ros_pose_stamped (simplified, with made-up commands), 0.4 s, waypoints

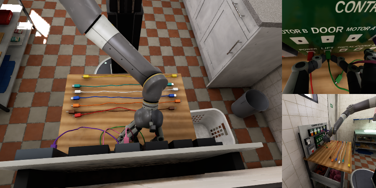R 753 -9 879, 67 -13 -73, -19 -98 0, 11, tips 0 -21 175, 30 112 167, 0 14 177, -30 110 168. Camera 861 -120 1565, -45 17 -88, 16 98 11
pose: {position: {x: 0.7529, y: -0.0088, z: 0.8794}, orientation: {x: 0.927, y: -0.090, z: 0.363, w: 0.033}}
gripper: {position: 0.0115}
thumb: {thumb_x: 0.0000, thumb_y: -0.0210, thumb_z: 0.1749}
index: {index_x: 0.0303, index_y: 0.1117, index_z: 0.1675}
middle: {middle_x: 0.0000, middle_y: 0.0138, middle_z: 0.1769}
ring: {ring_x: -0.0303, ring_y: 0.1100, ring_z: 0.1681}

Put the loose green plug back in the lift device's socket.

pose: {position: {x: 0.7357, y: -0.0102, z: 0.8785}, orientation: {x: 0.926, y: -0.092, z: 0.365, w: 0.034}}
gripper: {position: 0.0271}
thumb: {thumb_x: 0.0000, thumb_y: -0.0261, thumb_z: 0.1761}
index: {index_x: 0.0303, index_y: 0.1263, index_z: 0.1554}
middle: {middle_x: 0.0000, middle_y: 0.0236, middle_z: 0.1782}
ring: {ring_x: -0.0303, ring_y: 0.1238, ring_z: 0.1577}
